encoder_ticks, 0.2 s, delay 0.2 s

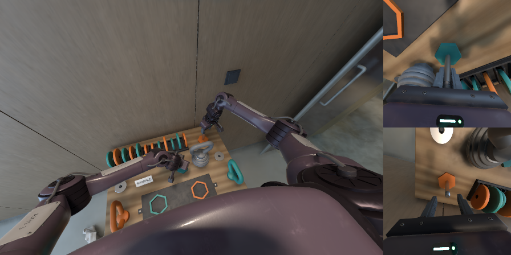R joints 46 39 -52 68 -70 -31 80, 567 -267 145, 16 6 -98, -34 94 0, 50. L joints 48 16 -94 80 -38 -40 90, 429 -63 67, 28 -24 -93, 65 76 0, 16. Torso joints 925. Base. Camera 128 -25 822, 57 -19 -80, -31 -95 0
2569,2491,1453,2826,1250,1692,2955,50,2596,2226,982,2962,1617,1593,3072,16,925,0,0,2048

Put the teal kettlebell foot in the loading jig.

2567,2493,1454,2831,1250,1690,2959,50,2594,2287,999,3063,1582,1556,3105,0,925,0,0,2048
